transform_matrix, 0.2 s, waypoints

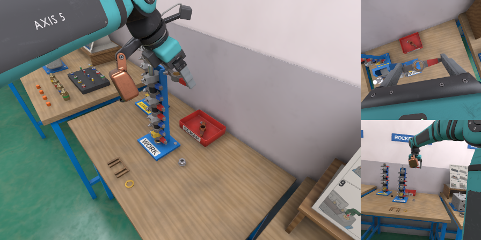R 681 325 371, 50 0 -87, -1 -100 0, 98. Base. Camera 406 -83 633, 43 63 -65, 82 -57 0
matrix: 0.868 -0.005 0.496 0.681 -0.003 -1.000 -0.005 0.325 0.496 0.003 -0.868 0.371; gripper: 0.098
base: 0.000 0.000 0.000

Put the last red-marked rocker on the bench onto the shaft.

matrix: 0.866 0.047 0.499 0.674 0.039 -0.999 0.027 0.374 0.499 -0.004 -0.866 0.409; gripper: 0.088
